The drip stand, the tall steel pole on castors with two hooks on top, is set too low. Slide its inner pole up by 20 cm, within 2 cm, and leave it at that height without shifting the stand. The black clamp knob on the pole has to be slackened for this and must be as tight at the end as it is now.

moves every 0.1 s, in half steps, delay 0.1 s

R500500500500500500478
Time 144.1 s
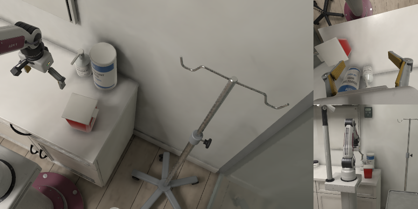C565 R417781402500600500409500541144

R507498496501498498500
R522494488504496493460
R541490477509492485460
R563484463511486479460
R581478452515482471474
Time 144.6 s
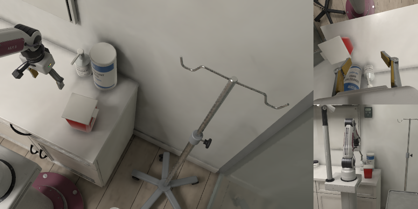C565 R422780399506600504408504538090

R596472442516480465468
R609468434517480461500
R616464429516478459500
R619462424516480459500
R618462422514480459500
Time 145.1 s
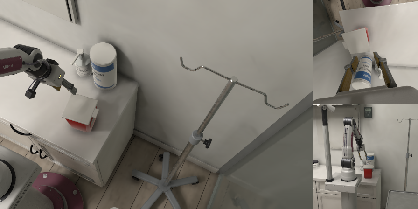C565 R443773387529594518406524526058

R618462420512482460500
R618460420510484460500
R617460418509486463500
R617458418507488463500
R617458416505488464500
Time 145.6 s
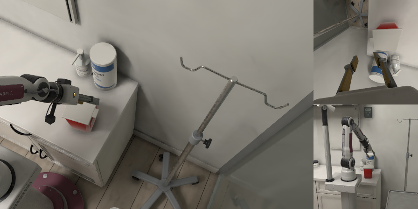C565 R468765370550581530413547518058

R617458416502488467500
R617458416500488469500
R617458416498488469500
R618456413498486469500
R620454413497484472500
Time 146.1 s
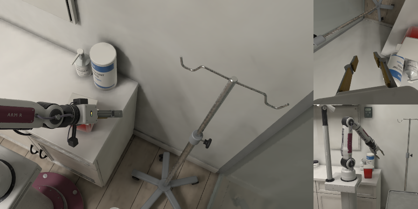C565 R490759354563569536424564510058

R620456415495480472500
R621460417493478473500
R621462419493474473500
R622464421491472473500
R621466423491468473500
